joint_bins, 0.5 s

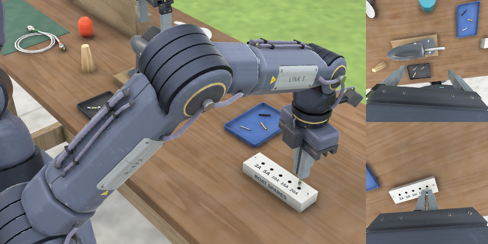R joints -3 40 2 75 -23 69 14, 560 -210 76, 0 0 -100, 0 -100 0, 5. L joints -14 16 1 86 -20 84 17, 447 199 222, 0 0 -100, 0 -100 0, 110. Torso joints 466. Camera 37 -758 744, 36 71 -60, 89 -46 -2

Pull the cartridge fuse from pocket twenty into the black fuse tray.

127 127 128 125 129 133 127 13 128 128 128 128 128 128 128 255 128
